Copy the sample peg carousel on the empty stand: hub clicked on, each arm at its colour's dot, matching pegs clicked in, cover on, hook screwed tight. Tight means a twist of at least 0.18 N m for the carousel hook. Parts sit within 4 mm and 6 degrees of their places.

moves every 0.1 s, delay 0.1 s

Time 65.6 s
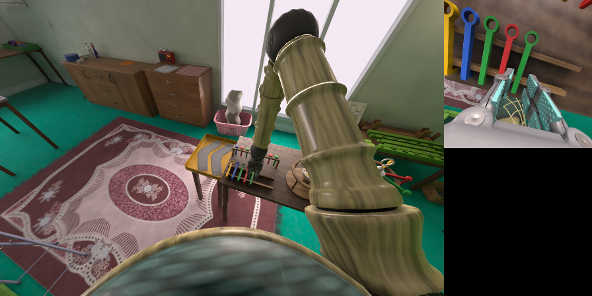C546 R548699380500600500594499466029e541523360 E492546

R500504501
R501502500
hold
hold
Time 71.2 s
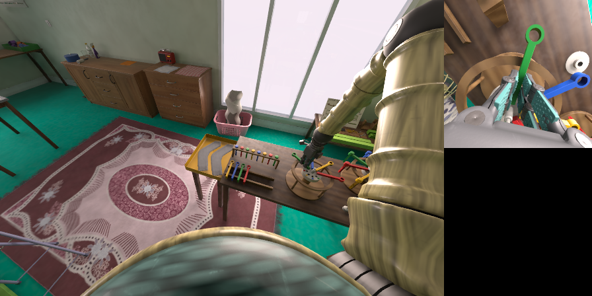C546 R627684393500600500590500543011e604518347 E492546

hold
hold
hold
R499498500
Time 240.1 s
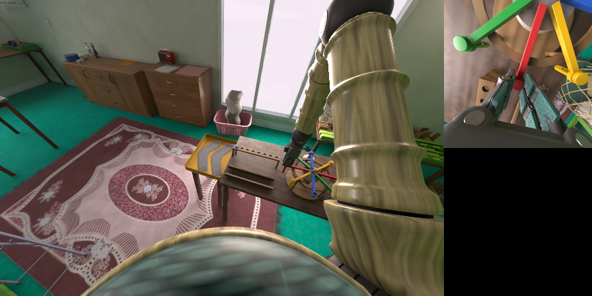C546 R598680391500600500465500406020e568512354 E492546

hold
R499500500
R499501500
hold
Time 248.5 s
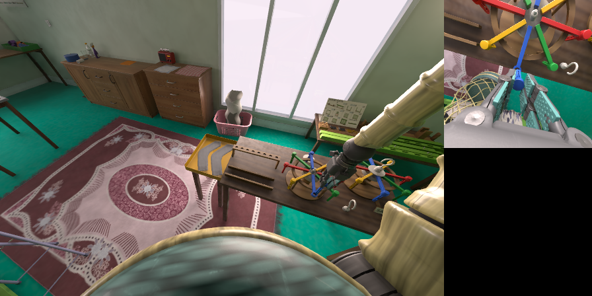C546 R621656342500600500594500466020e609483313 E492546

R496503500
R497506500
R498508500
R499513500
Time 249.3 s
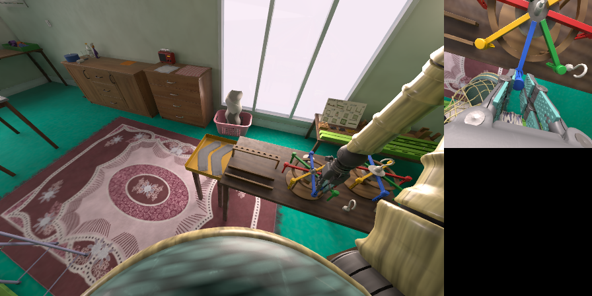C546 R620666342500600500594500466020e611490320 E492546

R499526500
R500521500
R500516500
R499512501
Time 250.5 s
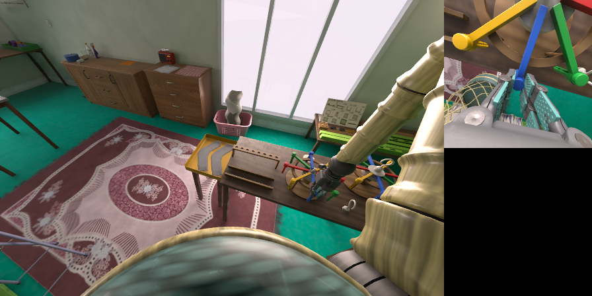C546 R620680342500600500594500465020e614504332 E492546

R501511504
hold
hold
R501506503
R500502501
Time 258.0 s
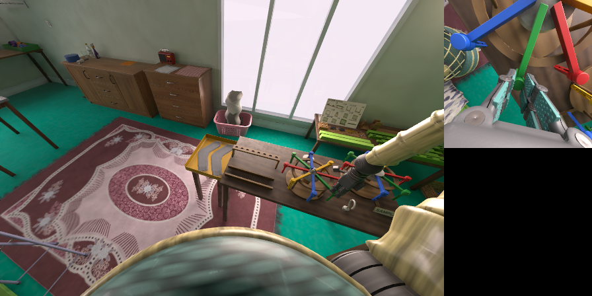C546 R649681344501600499591499541020e641508312 E492546

R500498501
R500495500
R499495500
hold
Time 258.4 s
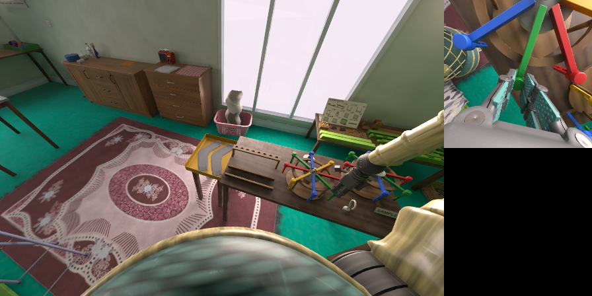C546 R649679343500600500591500542020e641507308 E492546

R499500500
hold
hold
hold
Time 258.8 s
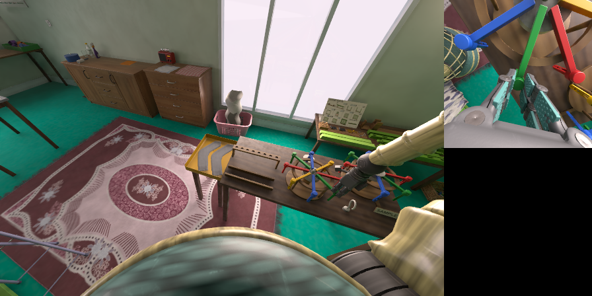C546 R649679343500600500591500542020e641507307 E492546

R498500499
R498499499
hold
R499500500
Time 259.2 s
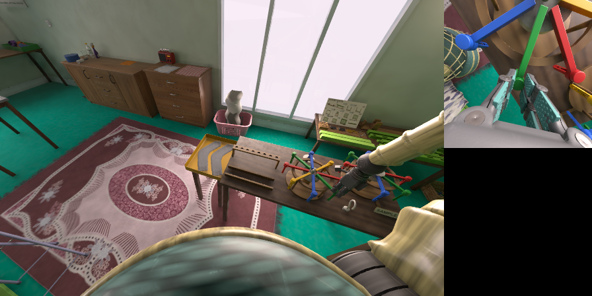C546 R649679343500600500591500542020e641507307 E492546

hold
hold
R499504500
R499507500500500500514
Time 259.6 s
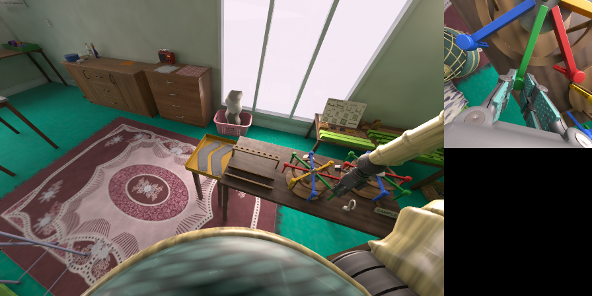C546 R649679343500600500591500542020e641506307 E492546

hold
hold
hold
hold
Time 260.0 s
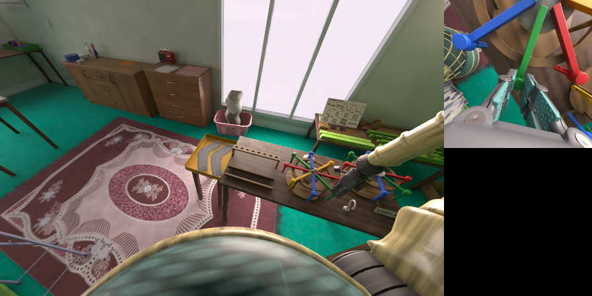C546 R649680343500600500591500542020e641508309 E492546

hold
hold
hold
hold
hold
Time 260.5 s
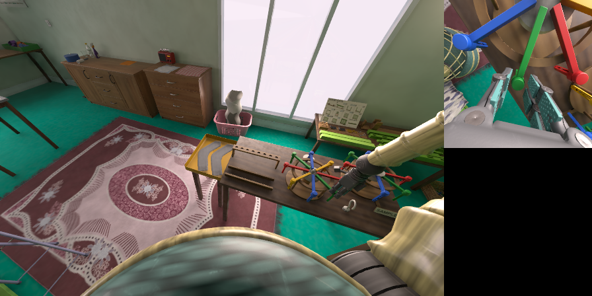C546 R649680343500600500591500542034e641508309 E492546

R499493500
R499484501
R494477511
R488476524
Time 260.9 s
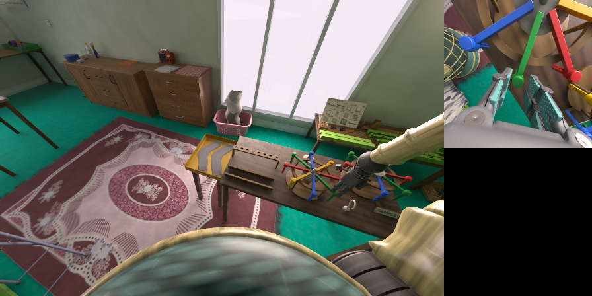C546 R648676343500600500591500542034e641505306 E492546

R482484540
R477496550500500500466
R475501555
R475501555e489510524
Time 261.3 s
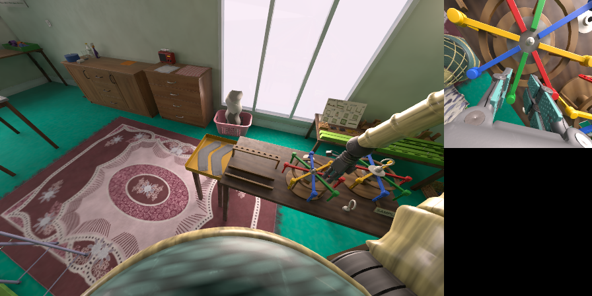C546 R640670361500600500591500542030e636503310 E492546

R475500553e490512523
R476501550e488512523
R480506541e490513521
R487512528e493513517
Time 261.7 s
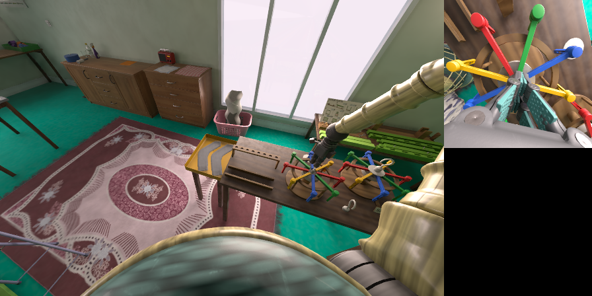C546 R631670382500600500591500542000e630509323 E492546

R494516514e497512512
R498517504501500501500e500510507
R500514499e501507504
R500511498e501504503
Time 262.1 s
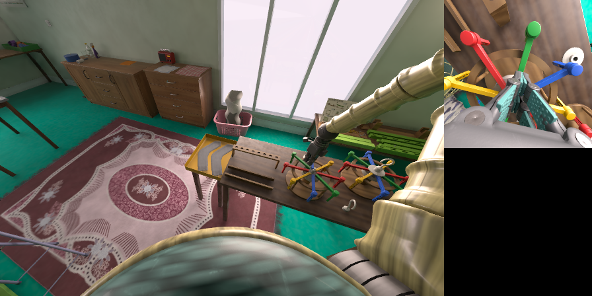C546 R628677390500600500591500542000e627515330 E492546

R499509499e501503502
R499508500e500503502
R500508500e500503501
R499507500e500502501
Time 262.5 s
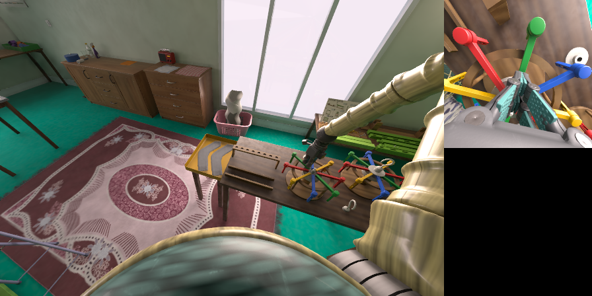C546 R628681389500600500591500542000e628518332 E492546

hold
hold
hold
R499497500
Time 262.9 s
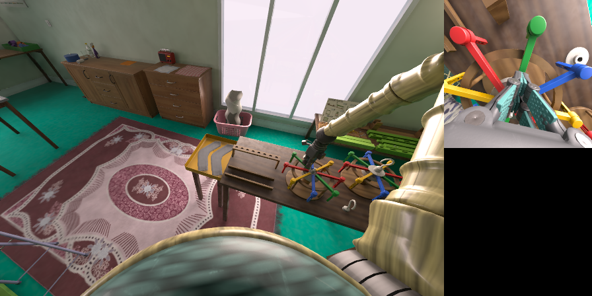C546 R628681390500600500591500542000e627519332 E492546

R500491502500498500500
R504489513500489500500
R508492525500479500500
R511497534500472500500
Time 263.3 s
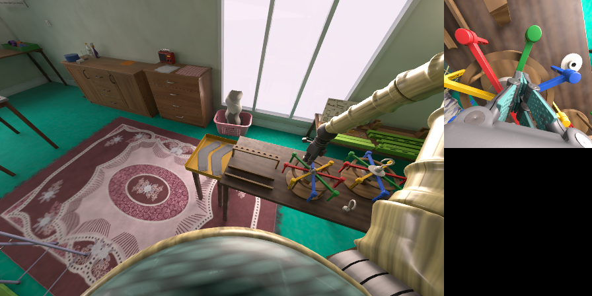C546 R629678394500600500585500552000e629518331 E492546

R512501538500469499500
R512502538500468499500
R510501536500469500500
R507503528501477500500
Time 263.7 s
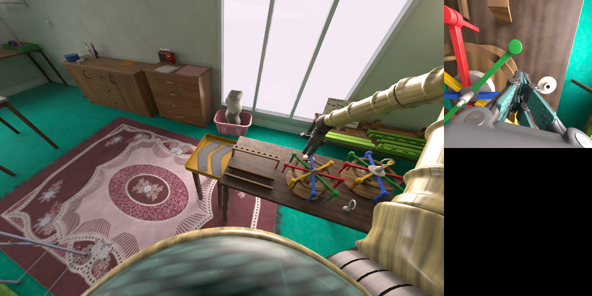C546 R634678409500600499553501585000e637529330 E492546

R505506518501485499500
R503506508501492499500
R503504502
R503502498
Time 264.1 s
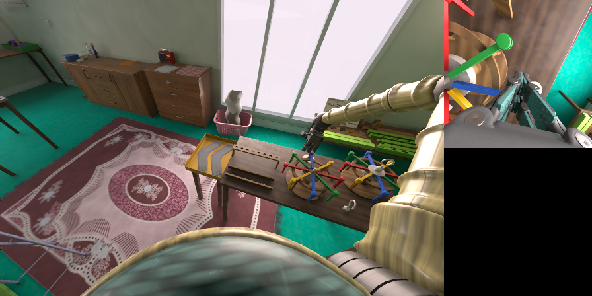C546 R637680416500600500535500594000e639537332 E492546

R503501497
hold
hold
hold
hold
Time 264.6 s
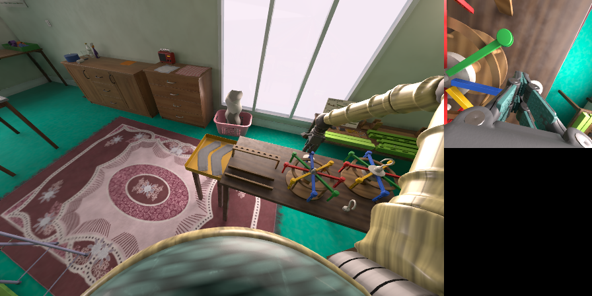C546 R638680416500600500535500594000e640538331 E492546

R499493500e504496494
R499485501500501500500e504491492
R505476505500505500500
R513473510500511500540
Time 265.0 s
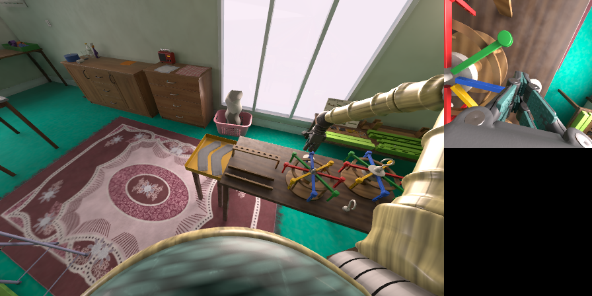C546 R638676416500600500536500593000e641536330 E492546

R528483519500521500540
R541498527500529501540
R544515529500531501536
R539529526500528500500
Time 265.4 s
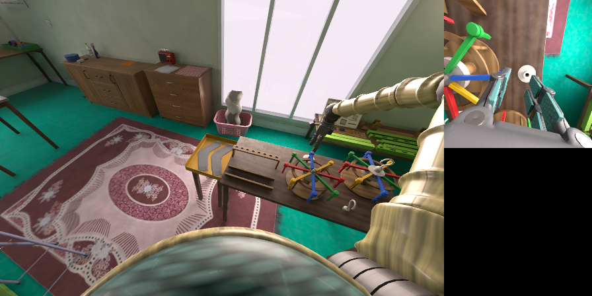C546 R650670424500600500561500579039e641537332 E492546

R524543517500518500500
R510553507501508499500
R501555501501503499500
R497551500e496537510
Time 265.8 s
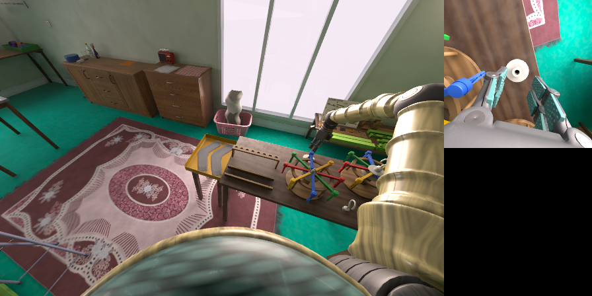C546 R661690432499600499581501558050e635555340 E492546

R497539499e498529506
R498524499e501519502
R498512499e501509500
R499506499
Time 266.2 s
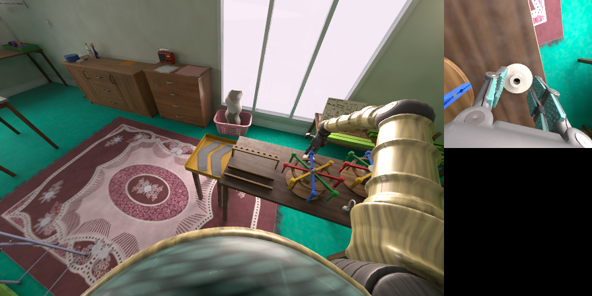C546 R660704432499600499582501558050e633568344 E492546

hold
hold
hold
R501501499
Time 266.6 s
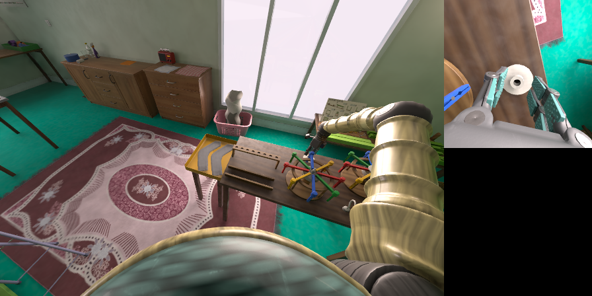C546 R661705432500600500581500558050e635570344 E492546

hold
hold
R501505496
R504511493
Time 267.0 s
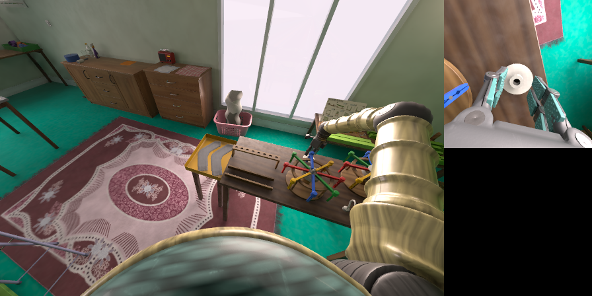C546 R661705432500600500581500558050e634570344 E492546

R504516494
R502517498
R500516499
R499511500
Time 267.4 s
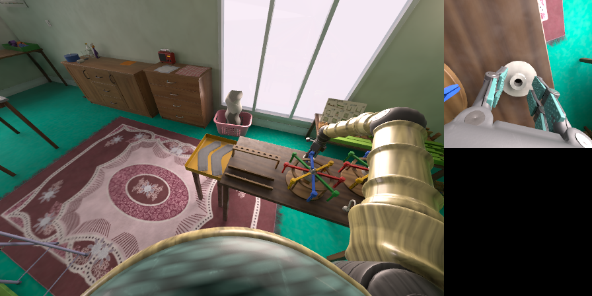C546 R663712430499600500582500558050e635575344 E492546

R499506499
hold
hold
R499500500500500500460
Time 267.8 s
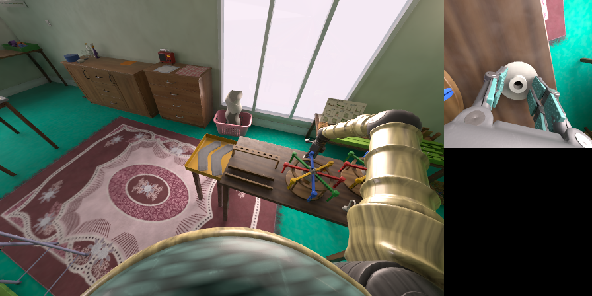C546 R663714430500600500581500558050e634577345 E492546

R500500500500500500460
R500500500500500500460
R499501499500500499467
R499500500
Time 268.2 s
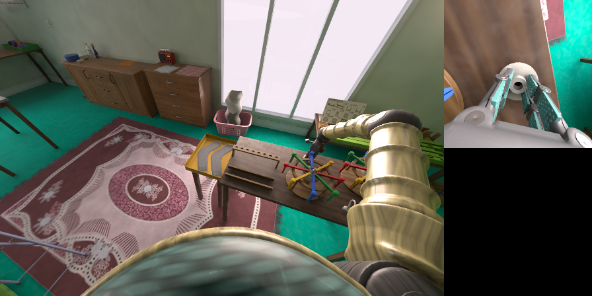C546 R663714430499600500581501558028e634577345 E492546

R499494500
R500484500
R500468499
R500455499
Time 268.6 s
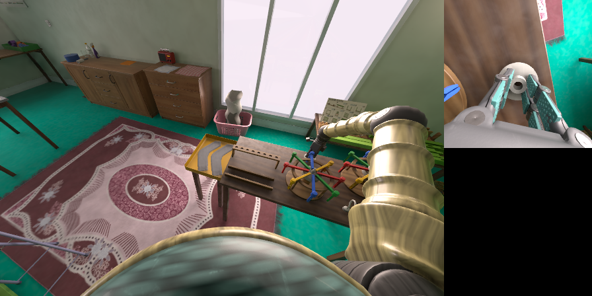C546 R663709429500600500581500558028e634574344 E492546

R499446500
R498443499
R497443497499499500500e509458482
R495445492499498500500e512459477
